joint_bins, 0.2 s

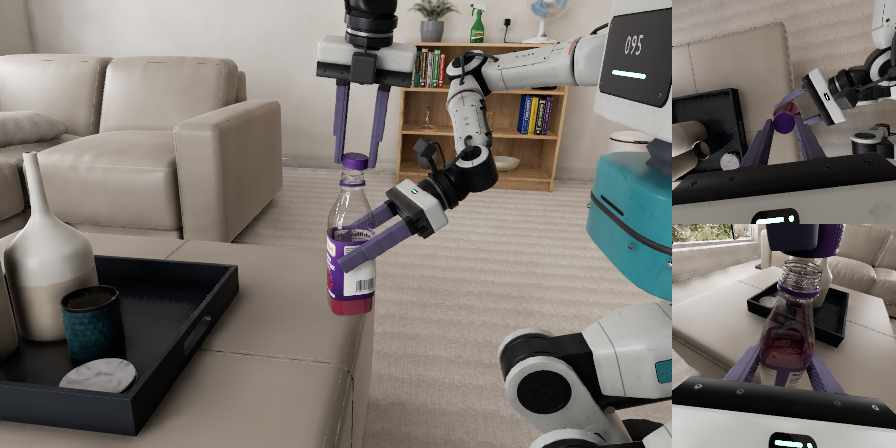R joints 81 43 -120 127 -6 -63 -78, 497 -83 568, 80 32 -50, 37 -93 0, 68. L joints 121 2 -112 79 124 -66 158, 478 -86 728, 10 -20 -97, -99 -2 -10, 39. Torso joints 50. Camera 391 663 888, 14 -93 -34, -99 -16 1

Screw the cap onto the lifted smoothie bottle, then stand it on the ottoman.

128 128 128 128 128 128 128 126 127 128 127 128 127 129 128 0 128
